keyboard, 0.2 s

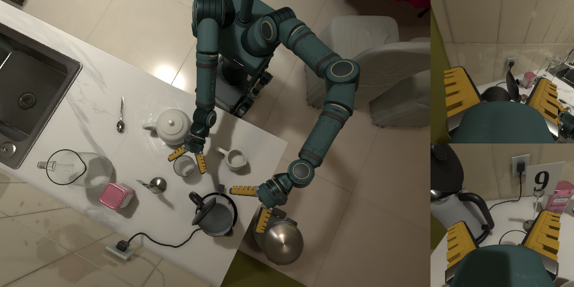R -106 938 62, -35 20 -91, -93 0 36, 87. L 76 739 -77, -84 8 -54, -54 0 84, 87. Camera 1124, 0 99 16, 100 0 0

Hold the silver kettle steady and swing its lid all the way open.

esc
